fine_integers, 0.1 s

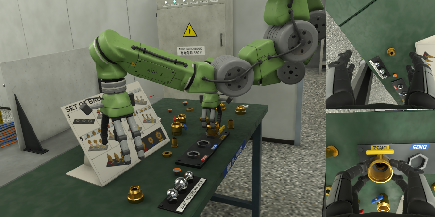R 382 -170 59, 0 0 -100, 1 100 0, 39, tips 19 -28 146, 18 27 146, -18 27 146, -18 -28 146. L 414 433 214, 0 0 -100, 86 -51 0, 126, tips 18 74 147, 18 -74 147, -18 -74 147, -18 74 147. Base. Camera -46 1013 532, 47 -83 -29, -88 -47 -8
38226,-17044,5942,-149,-31380,65,3912,1863,-2812,14603,1842,2700,14603,-1842,2677,14597,-1842,-2799,14624,41394,43264,21417,27263,15584,5,12610,1842,7400,14657,1842,-7407,14654,-1842,-7407,14654,-1842,7408,14653,0,0,0

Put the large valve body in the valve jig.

38224,-17047,5711,-143,-31367,69,4047,1879,-2863,14609,1842,2765,14601,-1842,2739,14593,-1842,-2858,14620,41408,43268,21398,27267,15586,-6,12610,1842,7401,14657,1842,-7408,14653,-1842,-7408,14653,-1842,7409,14653,14,2,0
